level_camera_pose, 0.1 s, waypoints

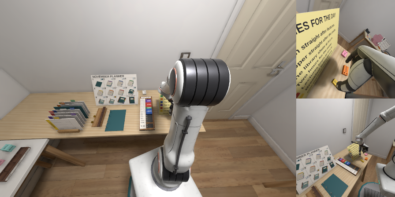R 243 677 463, -2 99 -12, 100 1 -4, 60, tips 21 11 177, 21 122 179, 9 62 106, -14 58 93, -31 56 83. Base. Camera 782, 0 73 69, 100 0 0
R561669366498599488600501496060t500500500i500500500m500500500r500500500l500500500 B500500500

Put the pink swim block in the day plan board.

R587671362501599489600499497060t499499500r500501500l500499501
